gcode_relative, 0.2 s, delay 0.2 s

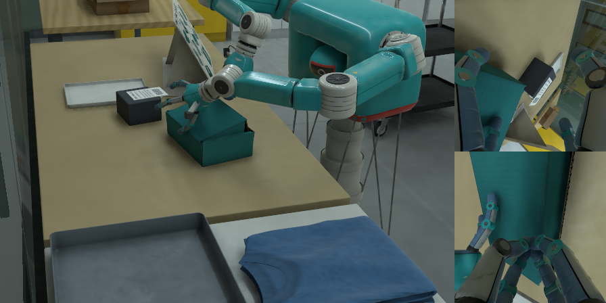R 463 19 945, 40 1 -92, -66 70 -28, 0, tips 0 -5 123, 5 0 123, 0 6 123, -5 0 123. L 611 -5 921, 36 -73 -58, 93 21 31, 118, tips 0 66 123, 66 0 123, 0 -65 124, -66 0 123. Base. Camera 1276 1531 1629, -42 -79 -45, -89 46 2

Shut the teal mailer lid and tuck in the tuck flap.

T1 G91 G1 X-1.6 Y0.2 Z-12.9 A0.0 B0.5 C0.1 S0.0
T2 G91 G1 X0.0 Y0.0 Z0.0 A0.0 B0.0 C0.0 S126.1
T2 M100 (middle) 0.0 -1.3 -0.2
